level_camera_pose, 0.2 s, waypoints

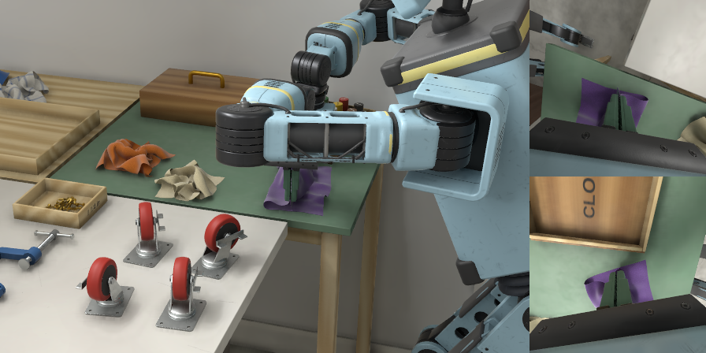R 107 852 1852, 0 100 0, 99 0 -15, 1. L 62 851 1646, -1 100 1, -99 -1 15, 2. Base. Camera 1748, 0 44 90, 100 -1 0
R527713713500600500599500485001 L515713661499600501401499515002 B500500500

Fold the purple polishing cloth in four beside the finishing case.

R525715713500600500599500485000 L514715662500600501401499515000
